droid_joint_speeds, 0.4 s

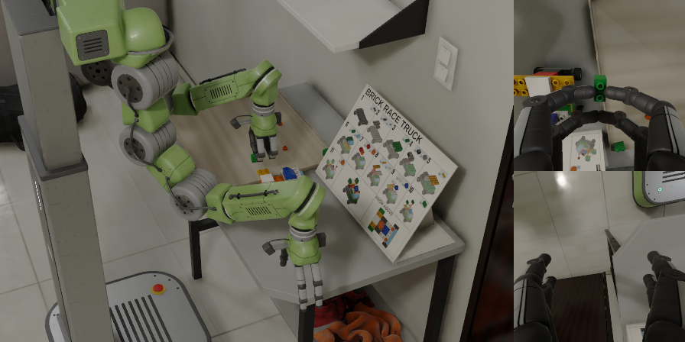R joints 55 -3 39 82 105 165 -33, 311 -529 101, 0 0 -100, 14 99 0, 126, tips 18 -74 147, 18 74 147, -18 74 147, -18 -74 147. L joints -35 -1 44 72 114 155 49, 435 -48 101, 0 1 -100, 16 99 1, 10, tips 18 13 131, 18 -13 131, -18 -6 131, -18 5 131. Torso joints 657. Base. Camera -323 -1700 1439, 32 72 -61, 91 -41 0

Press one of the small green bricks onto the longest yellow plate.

[0.00, -0.01, 0.01, 0.00, 0.00, 0.00, 0.00, 0.00, 0.000, 0.000, 0.000, 0.000, 0.000, 0.000, 0.000, 0.000, 0.000, 0.000, 0.000, 0.000, -0.41, 0.61, -0.33, -0.28, 0.03, -0.04, 0.44, 1.00, 0.000, 0.000, 0.000, 0.000, 0.000, 0.000, 0.000, 0.000, 0.000, 0.000, 0.000, 0.000, 0.000, 0.000, 0.000, 0.000]
